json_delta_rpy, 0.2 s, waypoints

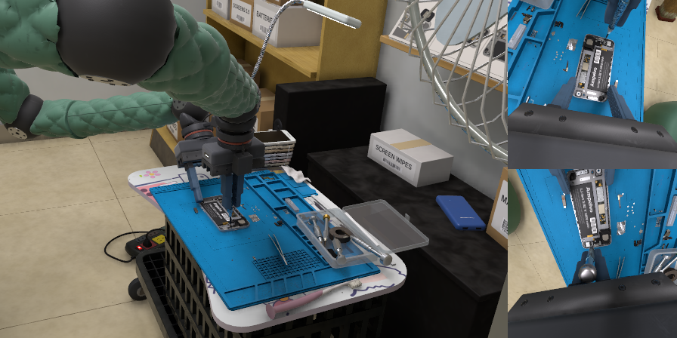R 756 -5 68, 0 0 -100, 92 39 0, 10. L 729 105 24, 22 -64 -74, -94 -34 1, 57. Base. Camera 645 -1005 618, 14 89 -43, 99 -12 6

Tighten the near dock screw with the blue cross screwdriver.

{"right": {"position": {"x": 0.7, "y": 0.3, "z": -1.5}, "rotation": {"roll": 0.2, "pitch": -0.1, "yaw": -18.9}, "grip": 0.00}, "left": {"position": {"x": 0.0, "y": -0.6, "z": -2.4}, "rotation": {"roll": 0.3, "pitch": -0.1, "yaw": 0.0}, "grip": 0.52}}
